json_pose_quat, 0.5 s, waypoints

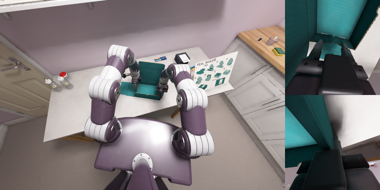R 441 -90 24, -36 0 -93, -2 -100 0, 14. L 495 138 86, 1 0 -100, -100 -2 -1, 63. Base. Camera 2 10 843, 46 7 -88, 14 -99 0
{"right": {"position": [0.441, -0.090, 0.024], "rotation": [0.000, -0.983, 0.008, 0.184], "gripper": 0.014}, "left": {"position": [0.495, 0.138, 0.086], "rotation": [0.004, -0.713, 0.701, -0.003], "gripper": 0.063}, "base": [0.000, 0.000, 0.000]}

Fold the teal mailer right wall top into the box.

{"right": {"position": [0.438, -0.091, 0.014], "rotation": [0.002, -0.981, 0.007, 0.193], "gripper": 0.013}, "left": {"position": [0.492, 0.138, 0.078], "rotation": [0.000, -0.713, 0.701, 0.000], "gripper": 0.064}, "base": [0.000, 0.000, -0.001]}
